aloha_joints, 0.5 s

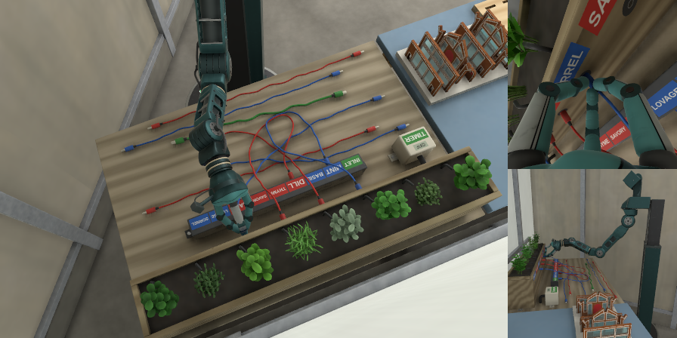R joints -3 32 82 -139 36 -37, 734 115 131, 64 31 -70, -63 -31 -71, 7, tips 0 -15 153, 9 5 152, -9 5 152. Torso joints 586. Base. Camera 938 197 1057, -36 -6 -93, -6 100 -4
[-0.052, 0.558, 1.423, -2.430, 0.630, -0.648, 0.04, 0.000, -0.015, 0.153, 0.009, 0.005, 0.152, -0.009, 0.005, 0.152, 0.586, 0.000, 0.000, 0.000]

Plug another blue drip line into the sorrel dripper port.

[-0.041, 0.535, 1.470, -2.418, 0.647, -0.649, 0.00, 0.000, -0.015, 0.152, -0.004, -0.002, 0.145, 0.004, -0.002, 0.145, 0.586, 0.000, 0.000, 0.001]
